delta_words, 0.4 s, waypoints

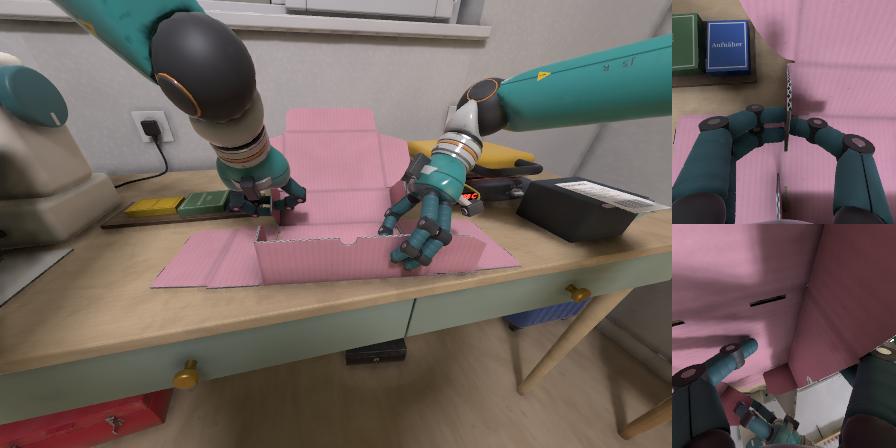R 81 202 260, -54 76 -38, 17 -34 -92, 60, tips 0 -37 140, 12 39 141, -12 41 141. L -110 182 352, -3 82 57, 100 -1 7, 0, tips 0 10 129, 12 -5 130, -12 -5 130. Base. Head 0 31. Camera 989, 0 52 85, 100 0 0

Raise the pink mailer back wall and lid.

R right 3 down 13 near 6 tipnear 2 tipright 1 open 3t500496502i500499500m500498500 L right 3 down 30 near 21 tipaway 3 open 1t500486488i500514491m500513492 B500500500
